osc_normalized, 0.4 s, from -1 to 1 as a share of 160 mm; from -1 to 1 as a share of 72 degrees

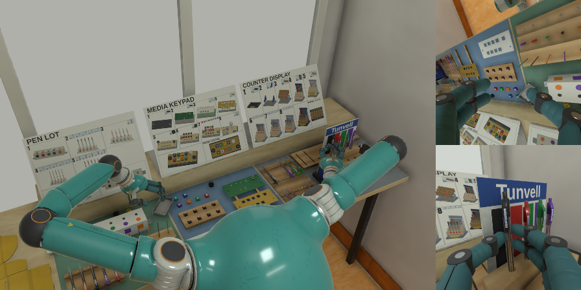R 420 -628 183, 77 -64 3, -64 -77 1, 6, tips 0 -11 146, 12 11 147, -12 12 147. L 421 160 235, 1 -50 -86, 34 82 -47, 50, tips 0 34 145, 12 -33 147, -12 -32 146. Base. Camera -542 394 1259, 69 -35 -63, -45 -89 0

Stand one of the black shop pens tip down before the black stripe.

[-0.033, -0.026, -0.010, 0.000, 0.000, 0.000, 1.00, 0.000, 0.000, 0.000, 0.000, 0.000, 0.000, 0.000, 0.000, 0.000, 0.000, 0.000, 0.000, 0.000, 0.000, 0.000, 0.21, 0.000, 0.000, 0.000, 0.000, 0.000, 0.000, 0.000, 0.000, 0.000, 0.000, 0.000, 0.000]
